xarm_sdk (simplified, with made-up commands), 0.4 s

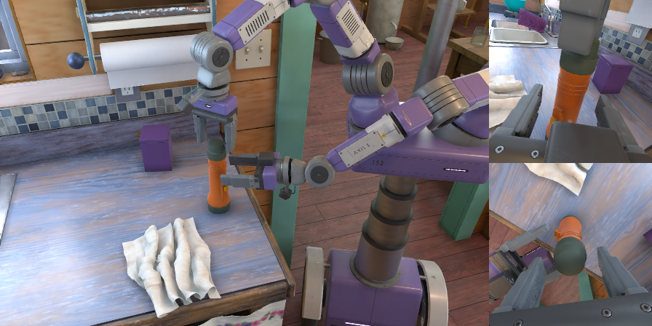R 328 -542 1125, -1 0 -100, -34 -94 0, 70. L 331 -508 1045, -6 -99 -14, -100 6 1, 74. Camera 1142 -346 1676, -79 -12 -59, -16 99 0
right.set_servo_cartesian([327.6, -541.9, 1124.7, -179.9, 0.4, -19.6])
right.set_gripper_position(634)
left.set_servo_cartesian([331.1, -508.0, 1044.8, 177.7, -82.0, -91.0])
left.set_gripper_position(669)

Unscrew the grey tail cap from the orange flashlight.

right.set_servo_cartesian([327.5, -541.3, 1097.2, -179.9, 0.3, -19.6])
right.set_gripper_position(561)
left.set_servo_cartesian([328.9, -547.9, 1038.6, 177.7, -82.0, -91.0])
left.set_gripper_position(615)
